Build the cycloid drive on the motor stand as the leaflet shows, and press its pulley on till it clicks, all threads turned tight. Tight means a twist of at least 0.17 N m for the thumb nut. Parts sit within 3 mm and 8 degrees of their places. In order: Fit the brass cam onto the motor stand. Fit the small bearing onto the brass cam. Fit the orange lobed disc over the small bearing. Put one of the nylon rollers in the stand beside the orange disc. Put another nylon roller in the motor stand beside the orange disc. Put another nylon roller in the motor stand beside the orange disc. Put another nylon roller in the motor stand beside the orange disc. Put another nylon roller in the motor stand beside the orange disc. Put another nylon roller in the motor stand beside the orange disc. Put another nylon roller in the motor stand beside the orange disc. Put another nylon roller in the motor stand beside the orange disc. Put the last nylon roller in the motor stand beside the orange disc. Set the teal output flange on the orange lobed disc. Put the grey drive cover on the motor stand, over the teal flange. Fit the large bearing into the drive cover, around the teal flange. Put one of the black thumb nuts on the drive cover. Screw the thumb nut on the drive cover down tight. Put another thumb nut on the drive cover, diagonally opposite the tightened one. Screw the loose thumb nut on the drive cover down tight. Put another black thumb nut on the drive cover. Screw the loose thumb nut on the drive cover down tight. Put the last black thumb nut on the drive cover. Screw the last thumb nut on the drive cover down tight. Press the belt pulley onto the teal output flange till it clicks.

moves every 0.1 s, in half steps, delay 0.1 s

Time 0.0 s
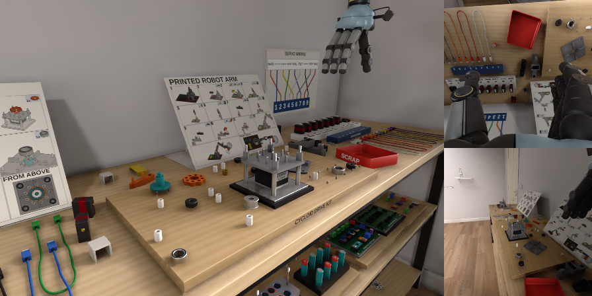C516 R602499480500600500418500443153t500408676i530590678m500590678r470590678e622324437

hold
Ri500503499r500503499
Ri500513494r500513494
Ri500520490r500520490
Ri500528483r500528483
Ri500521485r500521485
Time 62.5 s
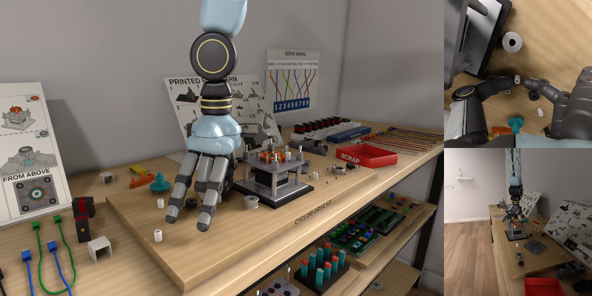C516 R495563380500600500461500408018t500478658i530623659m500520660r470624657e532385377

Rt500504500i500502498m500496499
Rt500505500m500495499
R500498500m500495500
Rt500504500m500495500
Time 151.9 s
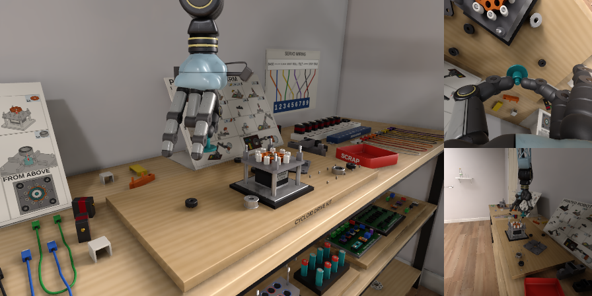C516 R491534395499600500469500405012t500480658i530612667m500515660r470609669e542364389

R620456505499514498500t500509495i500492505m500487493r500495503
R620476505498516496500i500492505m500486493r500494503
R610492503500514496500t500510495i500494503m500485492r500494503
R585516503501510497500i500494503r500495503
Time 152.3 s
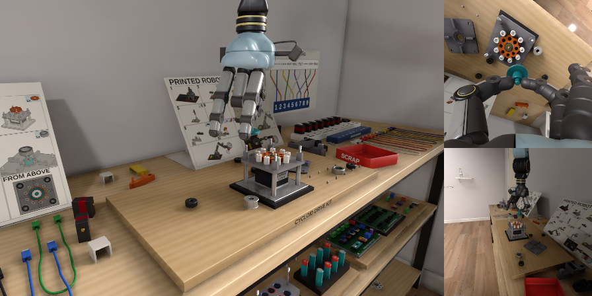C516 R515526396499600500459499409012t500480658i530605671m500515661r470602672e550348390

R559534501499508498500t500511494i500494503m500484491r500496502
R532538501i500494503r500496502
R513530500
R502516499
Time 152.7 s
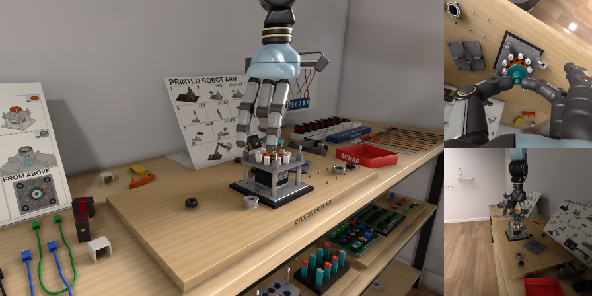C516 R525532396499600500455499411012t500481658i530598675m500515661r470597675e550350392

R501506497i500498501r500498501
hold
R501498502
hold
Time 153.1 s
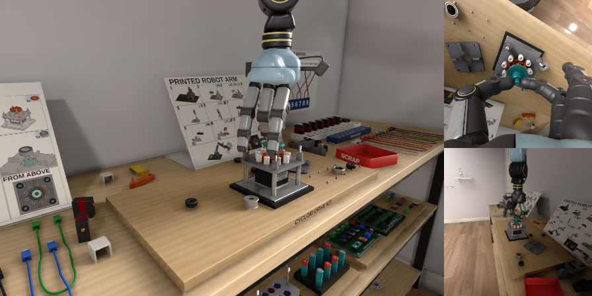C516 R525534396500600500455500411012t500481658i530596676m500515661r470596676e549352392

hold
hold
R499500503500516500500
R500500504500530500500
R499500503500524500500
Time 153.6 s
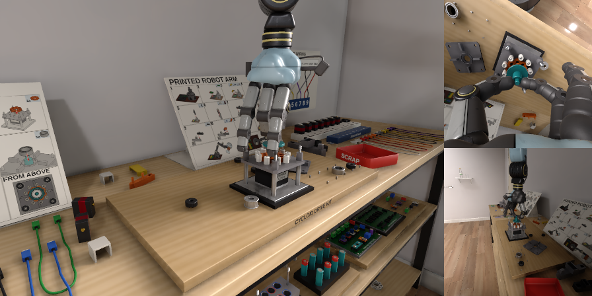C516 R525534396500600500451500413012t500481658i530595676m500515661r470595676e549352392

hold
hold
hold
hold
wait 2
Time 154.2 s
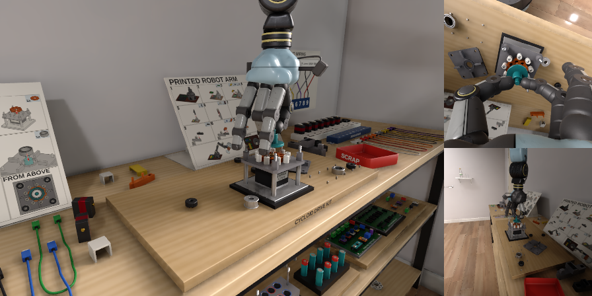C516 R525534397500600500443500418012t500481658i530595676m500515661r470595676e549352391

R500500500500502500500
R500504500
R502508499
R503512501
R501514502
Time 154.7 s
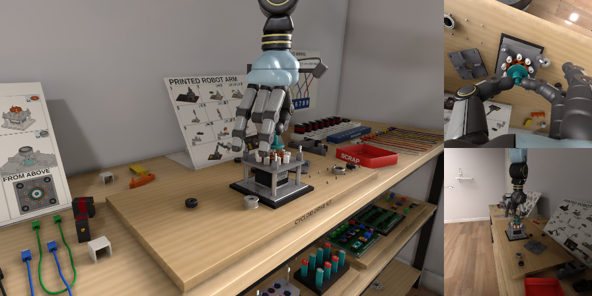C516 R525535396500600500442500419012t500481658i530595676m500515661r470595676e549352391

R500514500
R500514500
R500512500
R501510502
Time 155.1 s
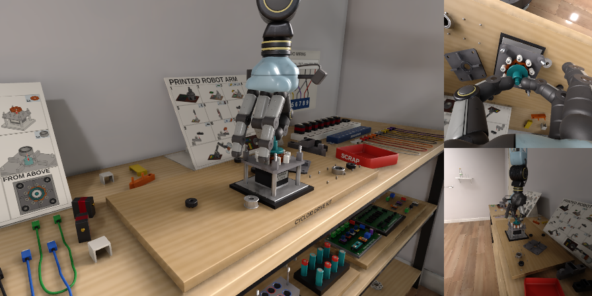C516 R525538397500600500442500419012t500481658i530595676m500515661r470595676e547355392

R502508499
R502506499
hold
hold
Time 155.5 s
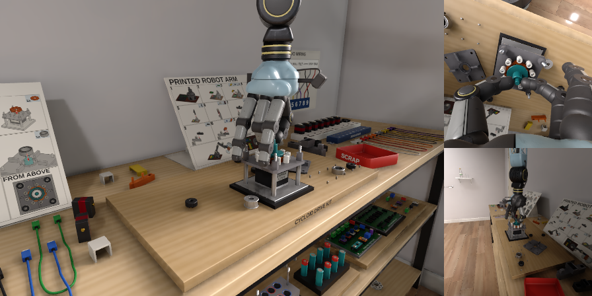C516 R525539396500600500442500419012t500481658i530595676m500515661r470595676e546357392

Rt500508496m500488494
Rt500503499m500496498
Rt500499500m500501500
hold
Rt500498500
